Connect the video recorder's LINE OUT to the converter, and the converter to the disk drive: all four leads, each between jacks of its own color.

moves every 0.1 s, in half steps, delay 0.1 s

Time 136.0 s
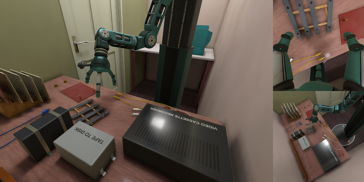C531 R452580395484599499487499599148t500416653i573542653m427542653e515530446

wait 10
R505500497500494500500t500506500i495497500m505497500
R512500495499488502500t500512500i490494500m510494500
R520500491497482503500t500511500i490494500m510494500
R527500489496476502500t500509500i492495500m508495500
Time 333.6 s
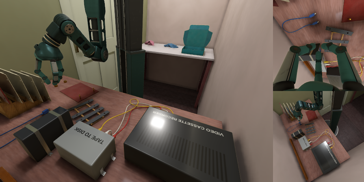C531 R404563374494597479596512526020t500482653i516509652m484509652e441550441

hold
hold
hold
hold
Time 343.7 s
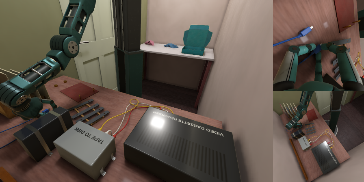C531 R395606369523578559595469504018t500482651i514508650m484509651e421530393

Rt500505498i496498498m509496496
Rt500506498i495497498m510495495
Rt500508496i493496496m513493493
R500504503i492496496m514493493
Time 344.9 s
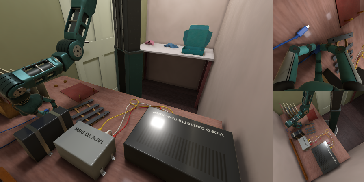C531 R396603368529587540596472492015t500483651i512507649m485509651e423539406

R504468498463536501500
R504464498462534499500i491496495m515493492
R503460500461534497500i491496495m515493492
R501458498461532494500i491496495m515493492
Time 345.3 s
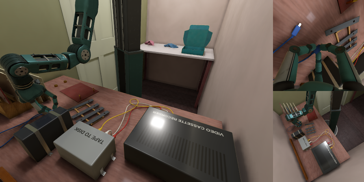C531 R397596367535594504591467475015t500483651i512507649m485509651e426545419

R501454498459530493500i491496495m515493492
R501448498458528488500i490496495m515493492
R501444498457526486500i490496495m515493492
R503440497459526484500i490496494m515493492
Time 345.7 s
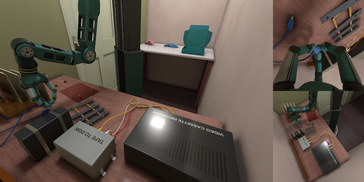C531 R398585366538586467581452468015t500483651i511507649m485509651e429548430

R508434496460524480500i490496494m515493492
R514430496459522477500i490496494m515493492
R522428495459520474500i490497494m515493492
R534426497460520473500i490497494m515493492
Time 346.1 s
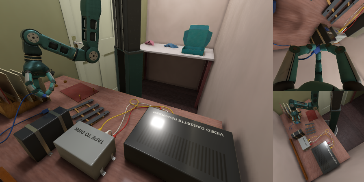C531 R400569364541565435567431473015t500483651i511507649m485509651e433550437

R552426499466520469500i490497494m515493492
R571430499472520464500i490497494m515493492
R587446502482518462500i490497494m515493492
R598466503491514461500i490497494m515493492
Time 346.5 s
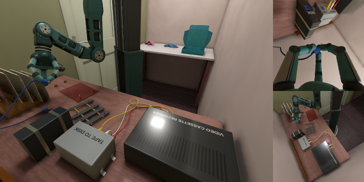C531 R413553363541537417544412482015t500483651i511507649m485509651e442551445

R604492500502512460500i490497494m515493492
R603514497513514459500i490497494m515493492
R599532496523516459500i490497494m515493492
R592546495526518462500i490497494m515493492
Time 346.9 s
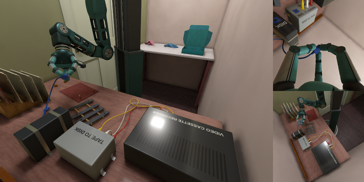C531 R436552363541529413513404475015t500483651i511507649m485509651e450549457

R580558494529522464500i490497494m515493492
R570564493530528467500i490497494m515493492
R556568489528532469500i490497494m515493492
R541570485524536471500i490497494m515493492
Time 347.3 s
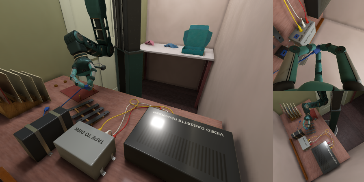C531 R454567361531538413477414454015t500483651i511507649m485509651e446548465

R527568483522538474500i489497494m515493492
R517566483519540477500i489497494m515493492
R508558478516544477500i489498494m515493492
R503552477515546476500i489498494m515493492
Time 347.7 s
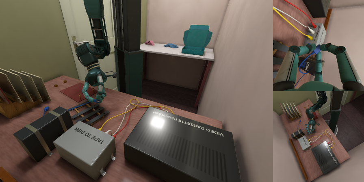C531 R458581357512547412448428454015t500483651i511507649m485509651e441548466

R499544479513546477500i489498494m515493492
R495540481512546479500i489498494m515493492
R494534479511546478500i489498494m515493492
R494530482511546478500i489498494m515493492
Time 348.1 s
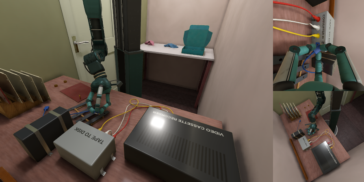C531 R457590353490555417423443472015t500483651i511507649m485509651e439549461

R493524484509546479500t499509496i489498494m515493492
R494522485508546481500i489498494m516493492
R496518486508542481500i489498494m516493492
R496516489508536484500i489498494m516493492
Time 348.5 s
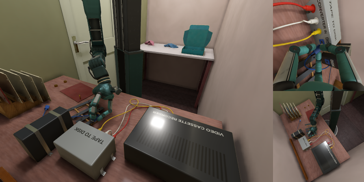C531 R455595350474562426411455494015t500483651i511507649m485509651e439550455

R496510492505526488500i489498494m516493492
R498506496504516493500i489498495m516493492
R498502499501510496500i489498495m516493492
Ri489498495m516493492
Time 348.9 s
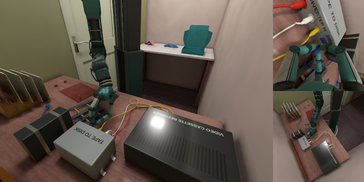C531 R454597348466567434408462509015t500483651i511507649m485509651e439550452

R499502502i489498494m516493492
Rt499508497i489498494m516493492
Ri489498494m516493492
Ri489498494m516493491
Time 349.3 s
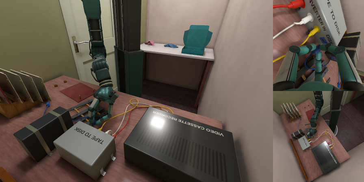C531 R454597349466567434408462510015t500483651i511507649m485509651e439550452

Ri489498494m516493491
Ri489498494m516493491
Ri489498494m516493491
Ri489498494m516493491
